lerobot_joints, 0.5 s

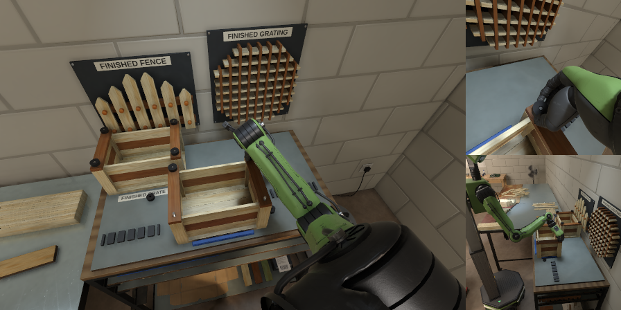R joints 17 30 97 -96 79, 527 -418 1041, 19 10 -98, 20 -98 -6, 21, tips 15 27 124, 23 65 125, 6 62 123, -10 44 56. Torso joints 876. Base. Head -35 47. Camera 115 -46 1632, 56 -39 -73, -58 -82 0
{"j1.pos": 16.8, "j2.pos": 30.5, "j3.pos": 97.0, "j4.pos": -95.7, "j5.pos": 78.7, "grip.pos": 22, "thumb_x.pos": 14.6, "thumb_y.pos": 27.0, "thumb_z.pos": 124.1, "index_x.pos": 23.1, "index_y.pos": 64.5, "index_z.pos": 125.3, "middle_x.pos": 6.0, "middle_y.pos": 61.9, "middle_z.pos": 123.4, "ring_x.pos": -10.2, "ring_y.pos": 43.5, "ring_z.pos": 55.9, "t1.pos": 876.4, "forward.pos": 0.0, "left.pos": 0.0, "turn_left.pos": 0.0, "pan.pos": -35.2, "tilt.pos": 46.9}

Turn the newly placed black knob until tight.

{"j1.pos": 17.3, "j2.pos": 30.2, "j3.pos": 96.8, "j4.pos": -95.8, "j5.pos": 76.6, "grip.pos": 23, "thumb_x.pos": 14.6, "thumb_y.pos": 25.1, "thumb_z.pos": 124.1, "index_x.pos": 23.2, "index_y.pos": 66.2, "index_z.pos": 125.4, "middle_x.pos": 5.9, "middle_y.pos": 63.4, "middle_z.pos": 123.5, "ring_x.pos": -10.2, "ring_y.pos": 43.6, "ring_z.pos": 55.9, "t1.pos": 876.5, "forward.pos": 0.1, "left.pos": 0.0, "turn_left.pos": 0.0, "pan.pos": -35.1, "tilt.pos": 46.9}
